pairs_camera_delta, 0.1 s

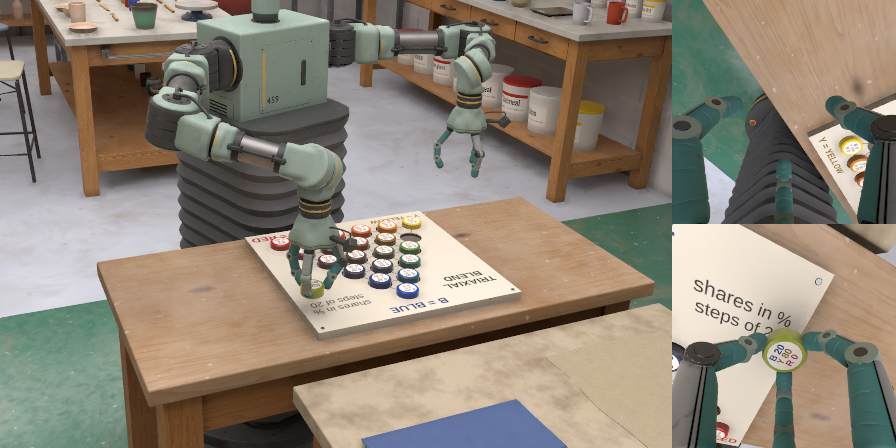R -44 115 1615, -4 91 42, -95 9 -29, 40, tips 0 -28 146, 25 14 146, -24 14 146. L 311 -147 2075, -3 91 42, 40 39 -83, 91, tips 0 54 147, 46 -27 147, -47 -27 146. Base. Camera 853, 4 -91 -42

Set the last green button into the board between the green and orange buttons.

R: position x=+46 y=-32 z=+63 rotation rx=-0.6 ry=+16.1 rz=+7.5 grip=-15 thumb thumb_x=+0 thumb_y=+13 thumb_z=-5 index index_x=-17 index_y=-10 index_z=-8 middle middle_x=+16 middle_y=-10 middle_z=-7 | L: position x=+0 y=+0 z=+0 thumb thumb_x=+0 thumb_y=+0 thumb_z=+0 index index_x=+0 index_y=+0 index_z=+0 middle middle_x=+0 middle_y=+1 middle_z=+0 | base forward=+0 left=+0 turn_left=+0.0
